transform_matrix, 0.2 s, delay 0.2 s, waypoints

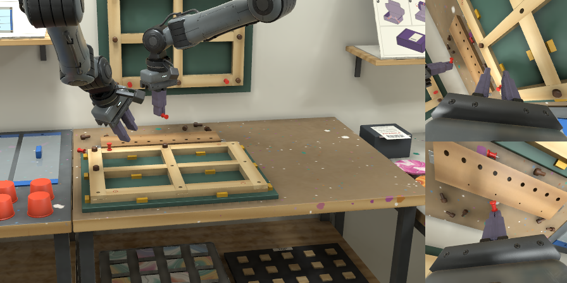R 358 -115 83, 4 -2 -100, -23 97 -3, 1. L 183 50 97, 28 -49 -83, -41 72 -56, 27. Base. Camera -1243 595 608, 83 -46 -33, -48 -88 2
right matrix: -0.972 -0.233 0.039 0.358 -0.234 0.972 -0.020 -0.115 -0.033 -0.028 -0.999 0.083; gripper: 0.001
left matrix: -0.866 -0.412 0.283 0.183 -0.500 0.718 -0.485 0.050 -0.003 -0.562 -0.827 0.097; gripper: 0.027
base: 0.000 0.000 0.000

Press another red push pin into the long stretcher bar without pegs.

right matrix: -0.869 0.494 -0.011 0.313 0.494 0.869 0.032 -0.100 0.025 0.022 -0.999 0.109; gripper: 0.000
left matrix: -0.870 -0.192 0.455 0.219 -0.494 0.349 -0.797 0.008 -0.006 -0.917 -0.398 0.114
